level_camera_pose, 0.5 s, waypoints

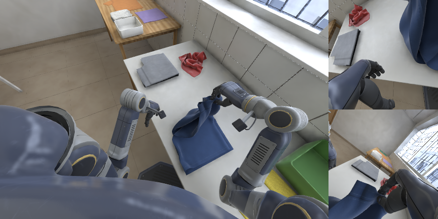R 210 415 304, -20 90 39, -40 -44 80, 0, tips 16 34 123, 21 49 125, 8 50 127, -13 47 122, -28 49 109. L -65 564 282, -12 97 -22, -45 -26 -85, 73, tips 15 -3 125, 21 -90 125, 4 -91 125, -13 -91 122, -28 -92 108. Base. Head 17 59. Camera 1430, 0 86 52, 100 0 0
R553604326480590539460456580000t500500500i500500500m500500500r500500500l500500500 L484641321488597478455474415073t500500500i500500500m500500500r500500500l500500500 B500500500 E500500

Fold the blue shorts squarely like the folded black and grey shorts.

R545606342486595527457469585000t504531486i497482491m497489493 Lm500499500l500498500 B499500500
